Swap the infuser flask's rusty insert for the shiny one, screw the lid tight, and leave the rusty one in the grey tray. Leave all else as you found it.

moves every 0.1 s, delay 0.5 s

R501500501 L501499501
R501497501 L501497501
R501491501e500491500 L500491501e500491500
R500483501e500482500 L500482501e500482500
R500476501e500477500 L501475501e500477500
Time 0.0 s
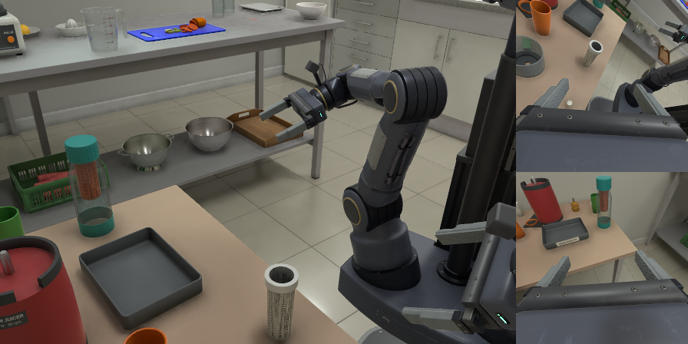C529 R508610507413541473468494595110e572567448 L554597362449558563552462577110e646574372

R501472501e501478499 L501471501e499477500
R501473501e501478499 L501473501e499478500
R501477501e500479500 L501478501e500479500
R500479501e500478500 L501479501e500479500
R501480501e500479500 L500479501e500479500
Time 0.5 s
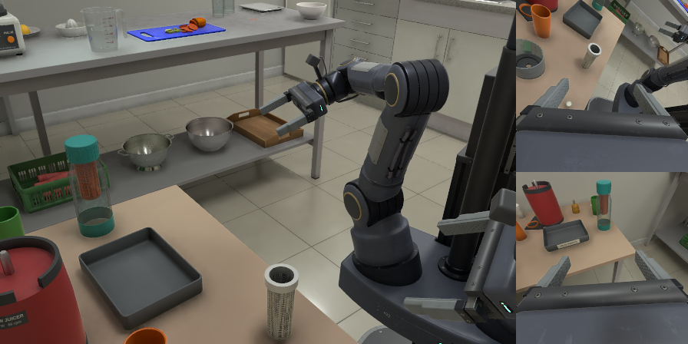C529 R508605507413541473468494595110e572564448 L554592362449558563551461577110e646570372

R501482501e500478501 L500481501e501479500
R501488501e499481502 L501488501e501482500
hold
hold
hold
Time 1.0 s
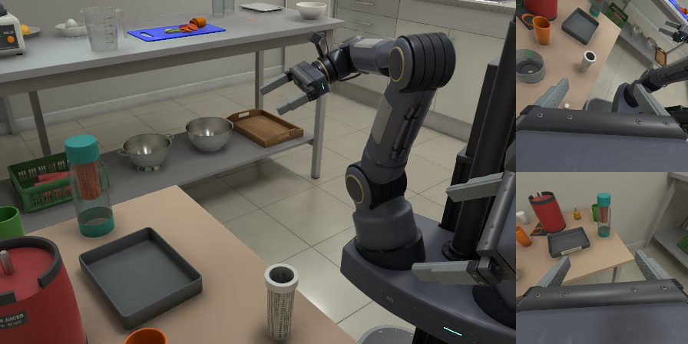C529 R508592507413541473468494595110e572553448 L554579362449558564551461577110e646559372

hold
hold
B500499500
B500494498
B501488496
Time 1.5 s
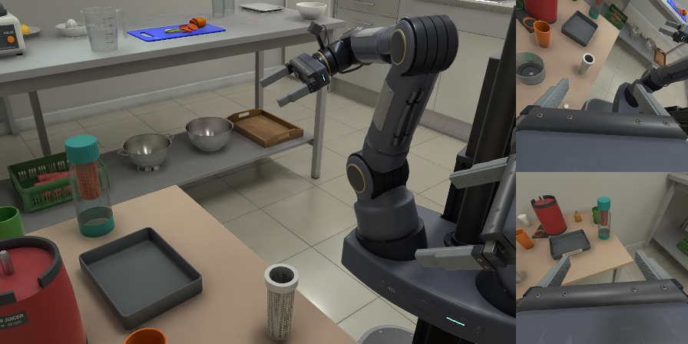C529 R508588507413541473468494595110e572545448 L554576362449558564551461577110e646552372

B501480493
B502473491
B502466488
B502460486
L499499502 B502455484
B503448482
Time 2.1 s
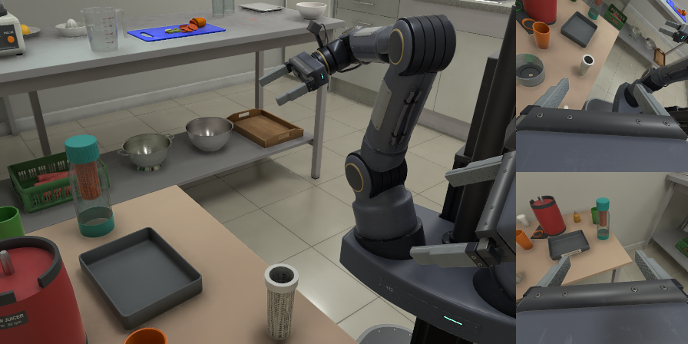C529 R507587509413541474468494595110e570546450 L552575364449558564552461576110e644552373

B503444480
B503440479
B503435477
B503433477
B503429475
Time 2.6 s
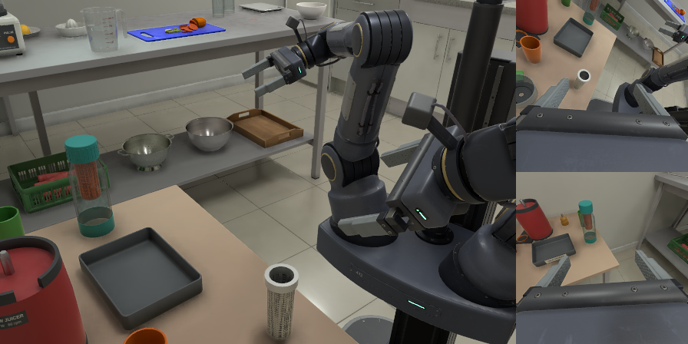C529 R494587525412541478473494596110e555546463 L533575378452558566555461574110e625552383

B503428475
B503425474
B503426474
B503426474
B503425474
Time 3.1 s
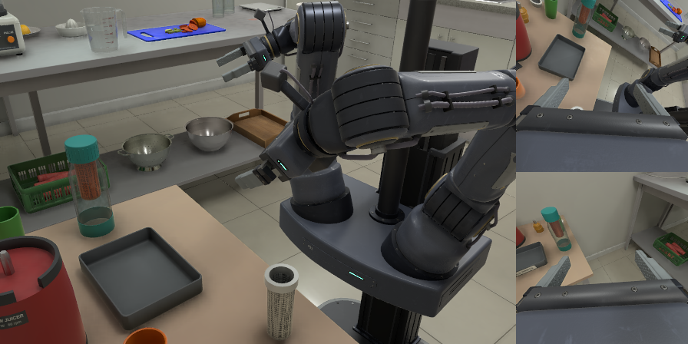C529 R474588555410541485481494598110e529546488 L501575405458558570561461569110e593552403

B503428475
B503430475
B503433476
B503435478
B503439479
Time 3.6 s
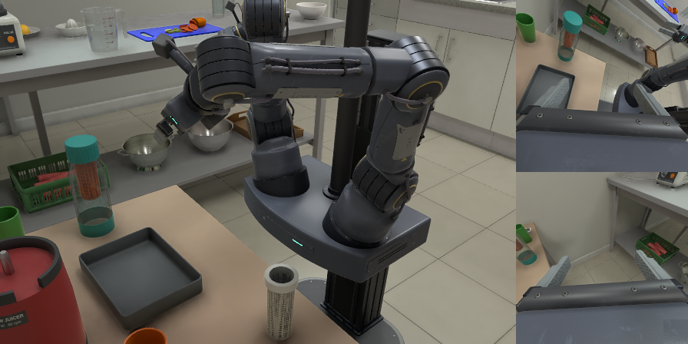C529 R453587592409541493490494599110e502545521 L466575441465558573567461563110e557552430

B503444481
B503450482
B502455484
B502460486
B502467489
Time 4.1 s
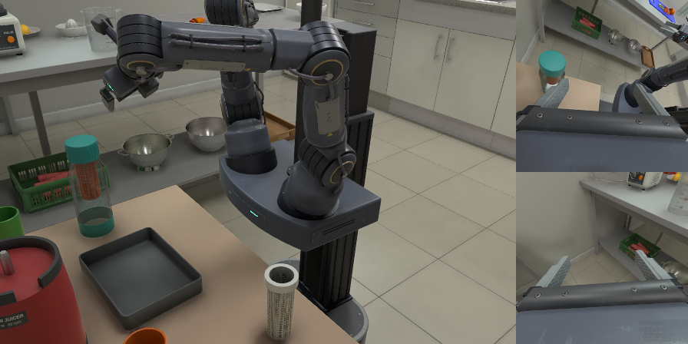C529 R436588630409541501499494600110e479545554 L436575478471558576573461557110e526552458

B502474491
B501480493
B501487495
hold
hold
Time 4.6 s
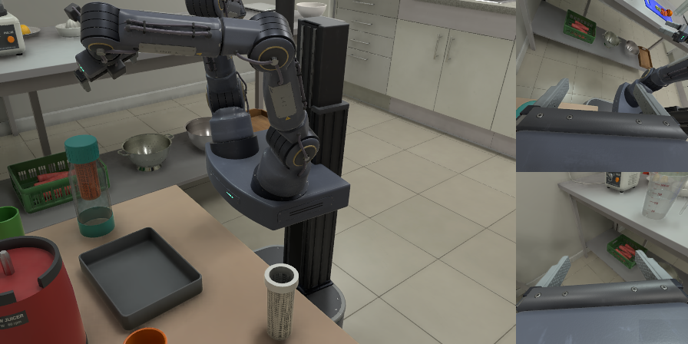C529 R426588657409541507505494600110e464545578 L416575505476558578576461552110e505552480

hold
hold
hold
R498501494500499499500e508502492 L501501499498503504477
R495503485501497497500e517506482 L501502496495507508500
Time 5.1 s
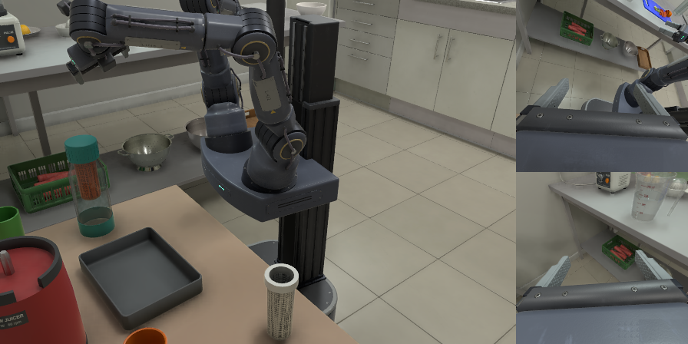C529 R423588667409541509507494600110e459545587 L410575515478558578577461550110e498552488

R490505472502494494500e527512470 L501505491491513516500
R486508461503491491500e522517465 L500507489488519522500
R485510454504489489500e512520463 L499508487485525528500
R485512452504487488500e506521466 L497508488483529530500
R486512453504486488500e506519472 L497509489482531530500
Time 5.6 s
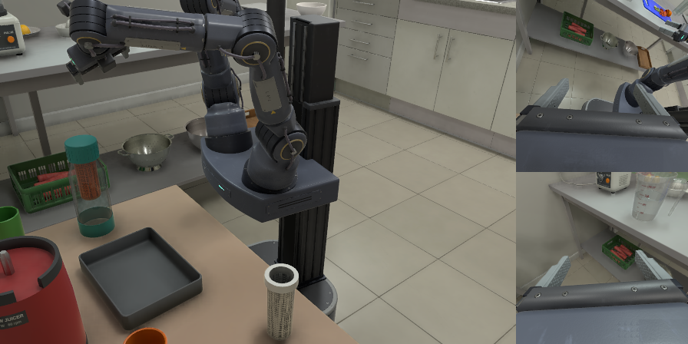C529 R423588665409542509507494600110e461546586 L410576514478558578579463550110e498552487

R488511454503485489500e508517477 L498509490483532530500
R490510456502484490500e509514483 L499508490483533529500
R491510457501484491500e510512487 L499509491483535527500
R492510459501483491500e511508491 L498508492483536526500
R493510460500483492500e513505495 L498508492484536525500
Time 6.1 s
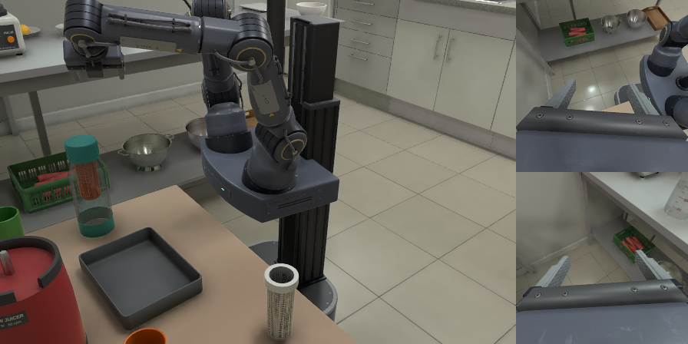C529 R416592645417556497489488599110e469555569 L409579508480567572598509519087e496554485

R493510459500483493500e524500503 L499509492485537525500
R494508460499483494500e526496508 L499508493485537523500
R495508460498482494500e518495508 L500508493485539522500
R495508460498482494500e508496507 L499508493485540521500
R495508460497482495500e505495507 L499508492486540520500
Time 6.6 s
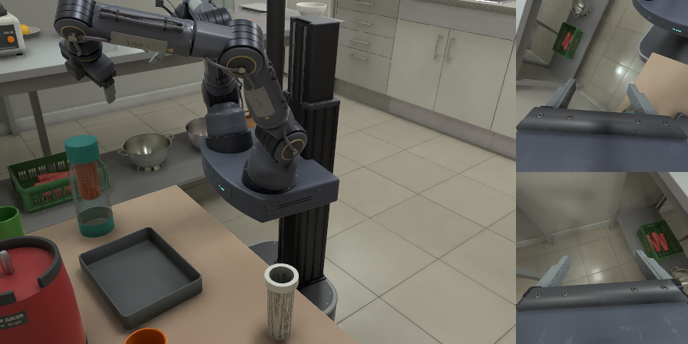C529 R410598621432570479460489591110e474562560 L408584503483578560573551454087e492556483

R496507460496482496500e503493509 L499507493486541519500
R496507461495482497500e500492510 L500507493486541517500
R496506460494482498500e498491510 L500507492486542516500
R496505460493482499500e496491511 L500507491487543514500
R496505460493483499500e493491511 L499506491488543513500
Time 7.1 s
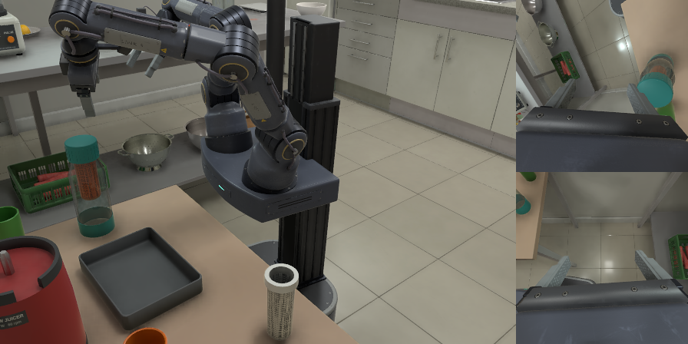C529 R407603599452578460433496574110e483561562 L407589499487587548501549413087e490559481

R496505459493483499500e490491510 L499506492488544512500
R496505458492483500500e487490510 L499505491488544511500
R495504458490484501500e484491509 L499505490488544509500
R495504457489484502500e481493508 L498505490489545508500
R494504456489485502500e478495505 L498504490489546507500
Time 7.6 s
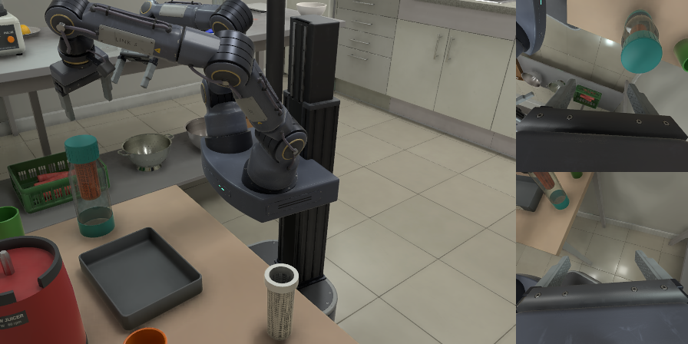C529 R404607578473575440412506548110e483557567 L406593494491593534428518433087e487561480

R494503455489486502500e476498502 L498503489490545505500
R493502453488486503500e473501498 L497502488490546504500
R492502452488487503500e472505494 L496502488491545503500
R492502449487488503500e471509490 L495501489492542501500
R492502448487489504500e473513486 L495501490493537500500
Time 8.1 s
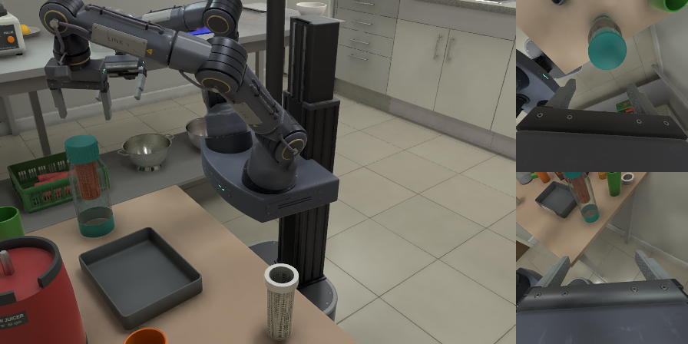C529 R402610555494565424402511517110e476553571 L405596488495598520400494505087e483564479

R491502451488491504500e475515485 L496500492495527500500
R492502454489492503500e478517484 L498499495496517500500
R494501466492495502500e485518483 L500499498498508500500
R495501479495497502500e491514487
R497500491e495507493 L501499501
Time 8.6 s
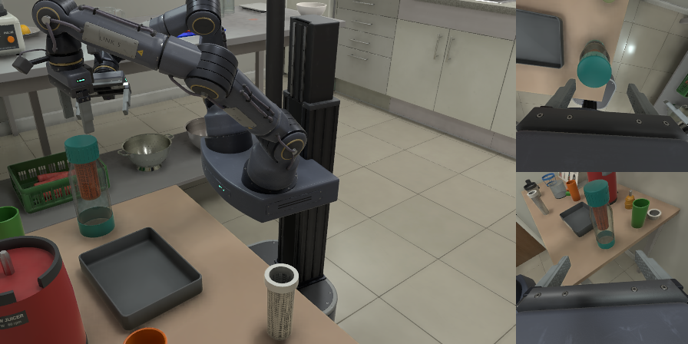C529 R399612528513548413401508490110e463554569 L403598482499600506436495577087e477567480

L501499502500500500500
hold
hold
hold
hold
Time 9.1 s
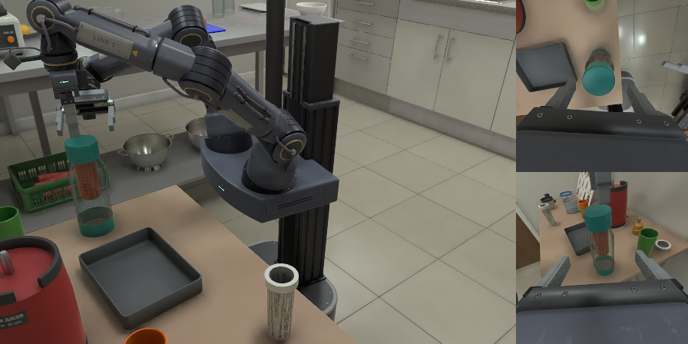C529 R395613508523535409403501476110e455562562 L402598479500600500460500592087e475568480

R501499501
R501499502 L501498502
hold
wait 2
R504500494 L503504500500502500500
R510500486499500500500 L505509499500505500500
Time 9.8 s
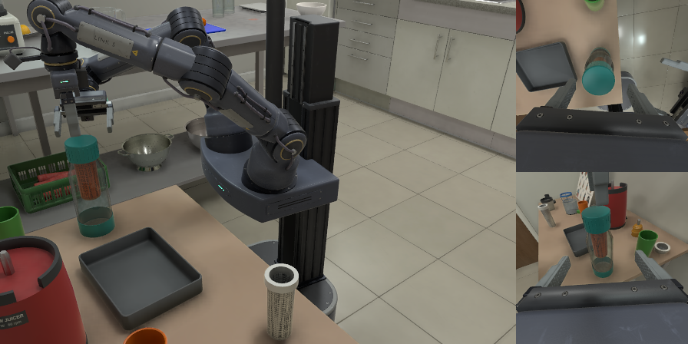C529 R395613507522534409403500476110e454563561 L402598479500600500460500592087e475568480

R520503476498500500500 L506514498500509500500
R527506471497500499500 L506517499500511500500
R525512474497500499500 L505519500500508500500
R518520481497500499500e508512487 L502519501
R507532483496500499500e495521481 L500516501
R498541482495500499500e483528478 L500512501
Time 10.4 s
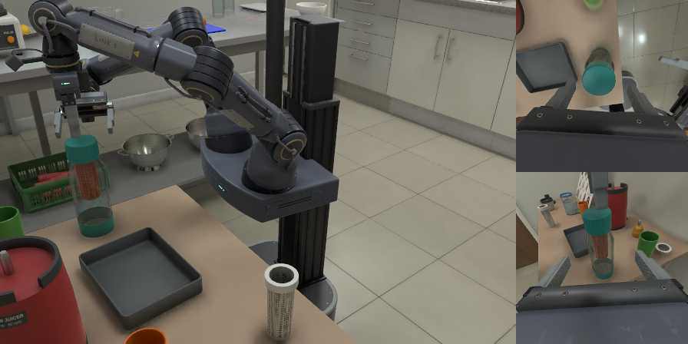C529 R397614504522534409403500476110e456563561 L403600479500600500463500593087e476568479

R493542477494501499500e478532479 L501507501
R494536473495501499500e481532482
R498524471496500499500
R502511473
R504502478
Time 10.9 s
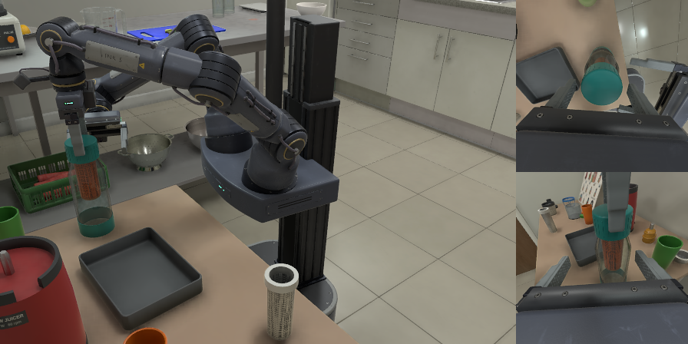C529 R407623491523529407403500476110e461568555 L404609478500600500474500596087e480569475

R504500483
R503499491
hold
L500499502
R500499502499500500460 L500499502500500500460
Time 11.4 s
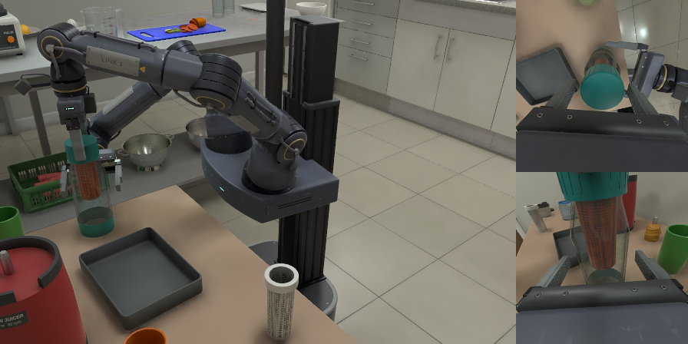C529 R405639477523521405403500476110e454581546 L404611478500600500474500596087e481570474

R500499502499500500460 L500499501500500500460
R500500502500500500460 L501499501499500500460
R501499501 L501499501499500500460
R501499501500500501460 L501499502500500500460
R500498501500500500460 L500499501500500500490
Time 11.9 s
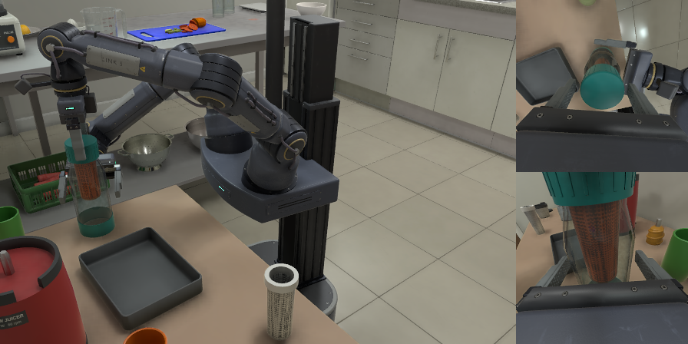C529 R406639472523521405403500476110e454582546 L404611478500600500474500596087e481570474

R500499501500500500490 L500499501500500500490
R500499501499500500490 L500499502500500500490
R501499501499500500490 L501499502
hold
hold
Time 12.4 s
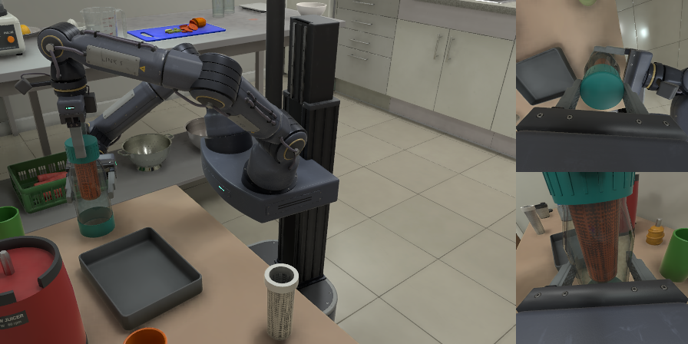C529 R406639472523521405403500476079e454582546 L404611478500600500474500596066e481570474

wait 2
L500499501500493500500
L500499501500485500500
L500499501500472501500
L500499501500461501500
L500499501500450501500
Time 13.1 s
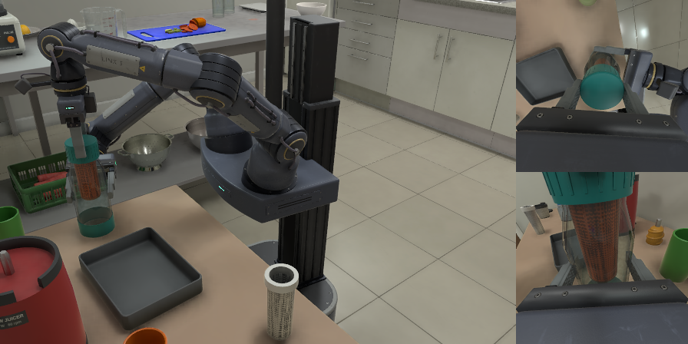C529 R406639472523521405403500476079e454582546 L404611478500600500474500596066e480570474

L500499502500445500500
L500499502499444500500e500495505
L500499502499443500500
L501499501500442501500
R501499501 L501499501500442501500
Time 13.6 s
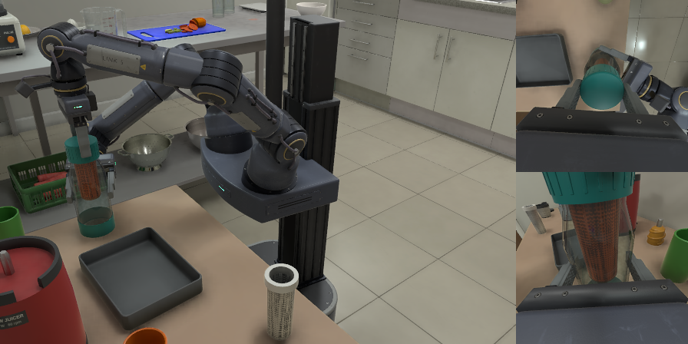C529 R406639472524521405403500475079e454582546 L404611478500600500442500581066e481568476

L500499501500443500500
L500499501500442500500
L500499501499442500500e499497506
L501499501499442500500
L501499501500444500500
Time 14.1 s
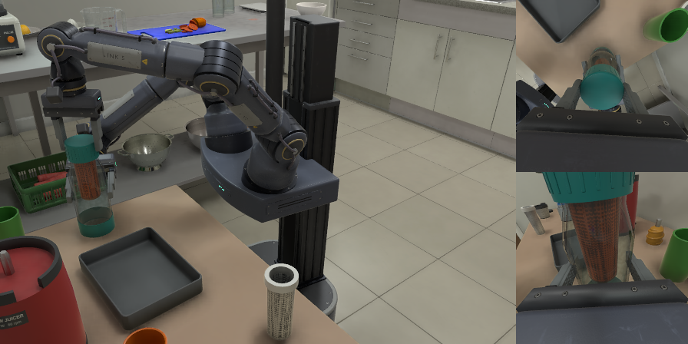C529 R406639472523521405403500476079e454582545 L404611478500600500400500493066e482564479

L501499501500443500500
L500499501500443500500
L500499501500443500500
L501499501500443500500
L501499501500443500500
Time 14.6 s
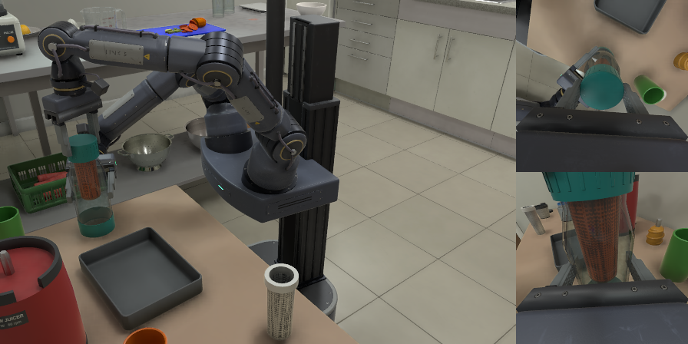C529 R406639472523521405403501476079e454582546 L404611478500600500456500410066e482561483

L501499502500442500500e498498505
L500499502500442500500
L500499501500442500500
L500499501500443500500
L501499501500442500500
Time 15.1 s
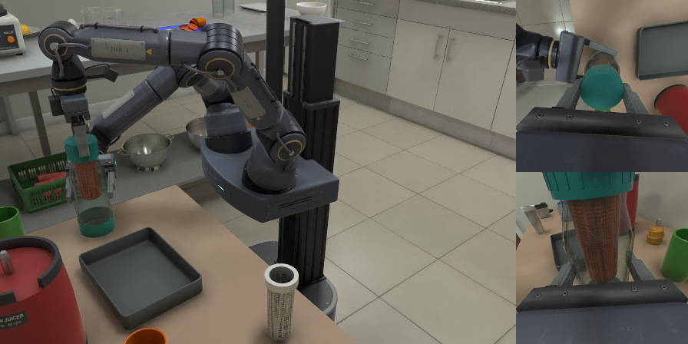C529 R406639472523521405403501476079e454582546 L404611478500600500555500416066e482558487

L501499502500444500500
L501499501500446500500
L500499501500449500500
L500499501500460500500
L500499502500471500510
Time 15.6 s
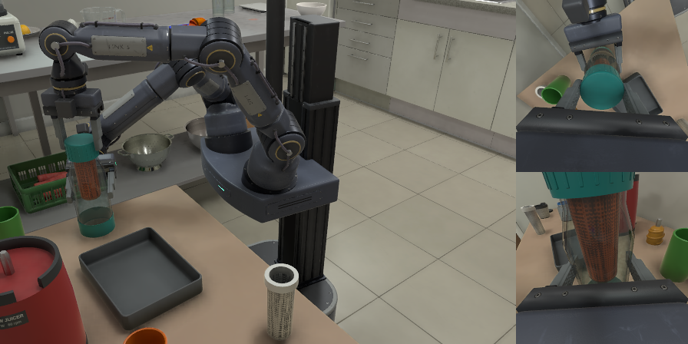C529 R406639472523521405403501476079e454582546 L404610478500600500600500506066e481556491

L501499502500485501500
L501499501500495501500
L500499501
R500499501500500500500
hold
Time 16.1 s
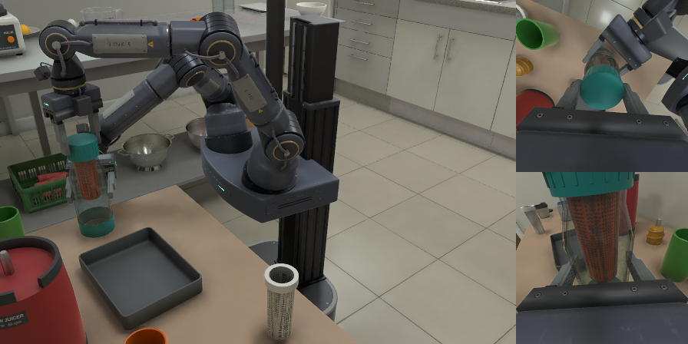C529 R406639472523521405403501476079e454582546 L404610478500600500557500582066e481555496

L501499501500502500500
L501499501500513500500e499503494
L501499502500526500500
L501500501500540500500
L500499501500549500500
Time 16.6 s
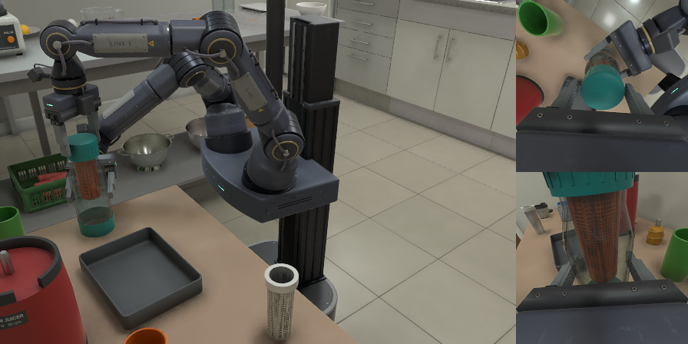C529 R406639472523521405403500476079e454582546 L404610478500600500545500590076e481554496

L500499501500552500500
L501499502500554500500
L501500501500553500500
L501499501499553500500
L501499501499554500500
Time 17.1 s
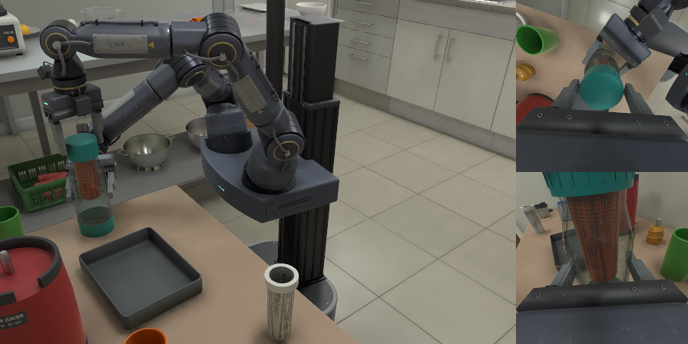C529 R406639472523521405403500476079e454582546 L404610478500600500573500569076e481555494

L501499502500554499500e498506490
L500500501500553499500
L500500501500553500500
L501499502500553500500
L501499501500555500500
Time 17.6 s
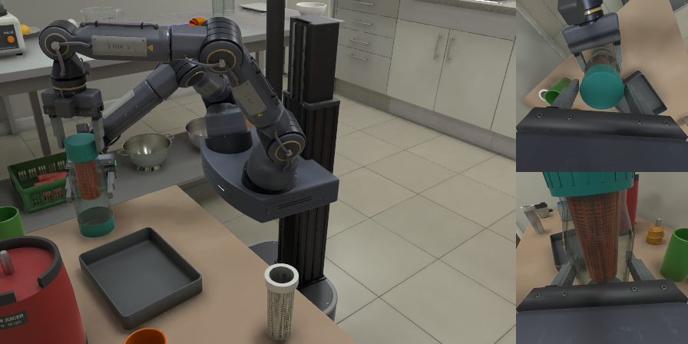C529 R406639472523521405403500476079e454582546 L404610478499600500598501479076e482557491

L500499501500555500500
L501499501500553500500e498508491
L501499502500554500500
L501499501500554500500
L500499501499554500500
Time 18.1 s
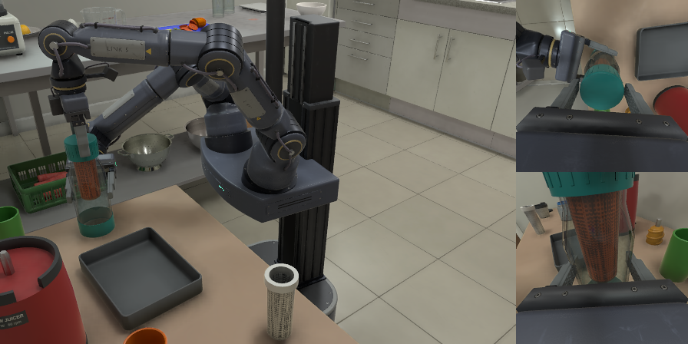C529 R406639472523521405403500476079e454582545 L404610478500600500538500408076e482559486

L500499502500554500500
L500499502500554500500
L501500501500554500500
L501500501500554500500e498508491
L500499501500553500500
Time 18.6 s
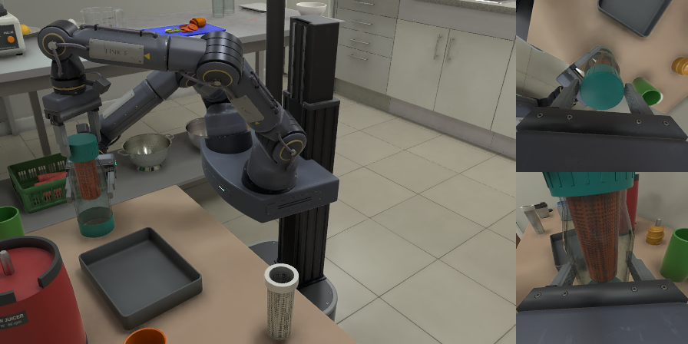C529 R406639472523521405403500476079e454582546 L404610478500600500444500417076e482562482

L500499501500553500500
L501499502500554500500
L501499502500555500500
L501499502500553500500e497509493
L500499501500544500500
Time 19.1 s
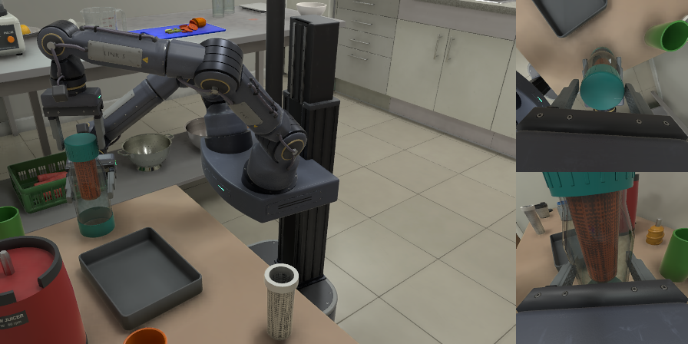C529 R406639472523521405403500476079e454582546 L404610478500600500400500501076e481565479

L500500501500534500500
L500499502500520501500
hold
L501499501
L501499501500499500460
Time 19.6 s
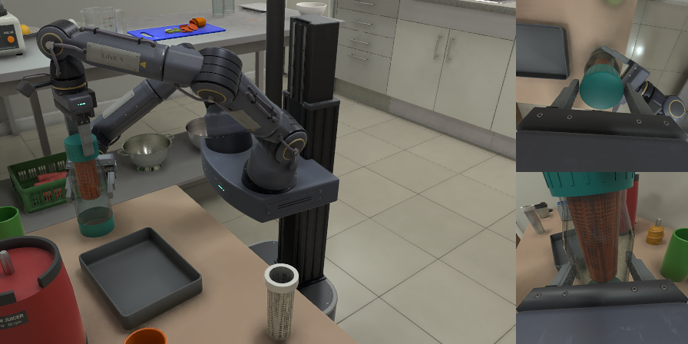C529 R406639472523521405403500476079e454582546 L404610478500600500445500583076e481568476

L501499501499499500460
L501499501499500500460
hold
L500499501500500500460
L500499501500500500490
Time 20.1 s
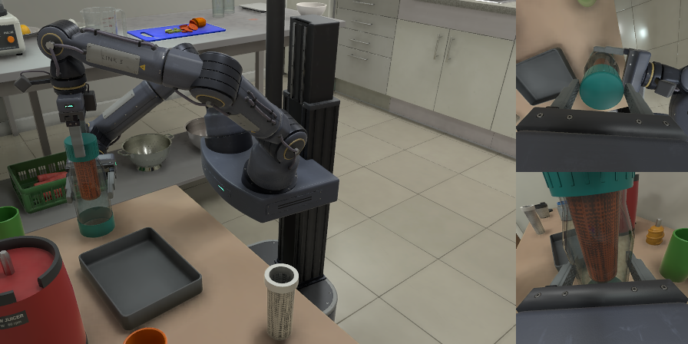C529 R406639472523521405403500476079e454582546 L404610478500600500474500597076e481569475

L500499502500500500490
L500499502500500500490
hold
hold
hold
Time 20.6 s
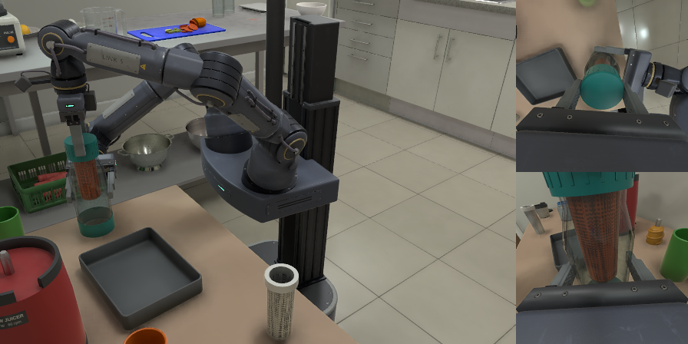C529 R406639472523521405403500476079e454582546 L404610478500600500474500596066e481569475

hold
L501499501500490500500
L501499501500479500500
L501499501500466500500
L500499502500457500500
L500500502500450500500e499497504
L500500502500445500500
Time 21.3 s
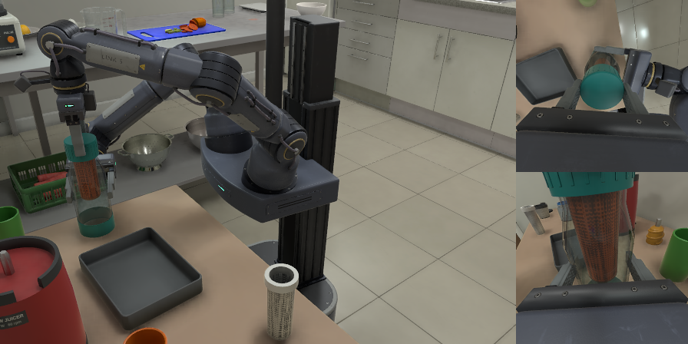C529 R406639472523521405403501476079e454582546 L404610478500600500473500596066e480569475

L501500501500444500500
L500500501500444501500
L500500501500444500500
L500500501500443500500
L501500501500442501500e501496505
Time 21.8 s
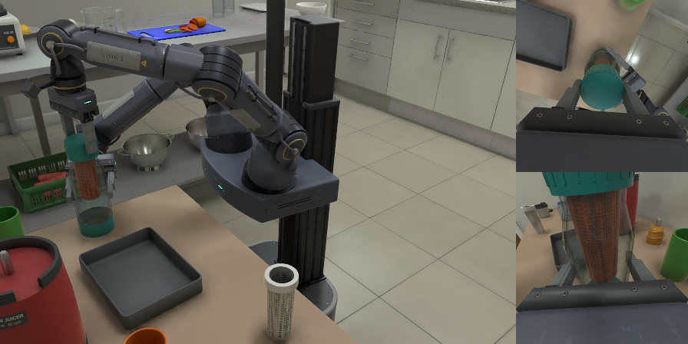C529 R406639472523521405403500476079e454582546 L404610478500600500415500553066e481567477

L501500501500444501500
L500501501500444500500
L500501501500444500500
L500501501499444500500
L501501501499443500500
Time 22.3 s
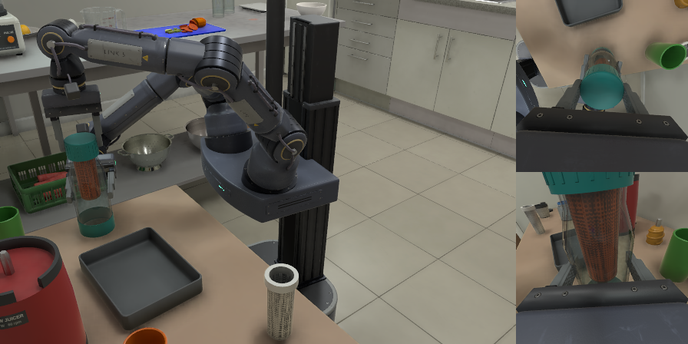C529 R406639472523521405403500476079e454582545 L404610478500600500410500456066e481563481

L501501501499443500500e500496505
L501501501499443500500
L501501501500444500500
L501501501500443500500
L501501501499444500500
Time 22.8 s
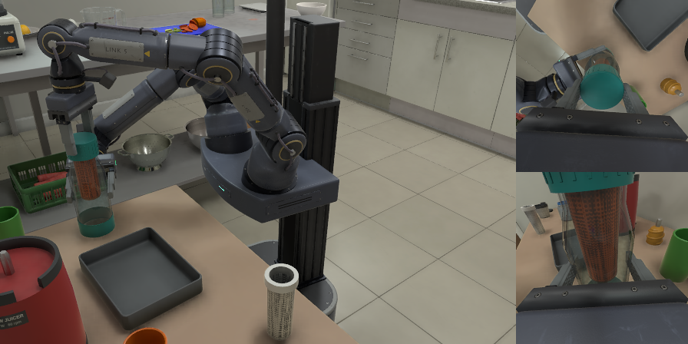C529 R406639472523521405403500476079e454582546 L404610478500600500490500401066e482561484

L501501501499445500500
L501501501500443500500
L500501501500444500500
L500501501500444500500e497499505
L501501501500443500500
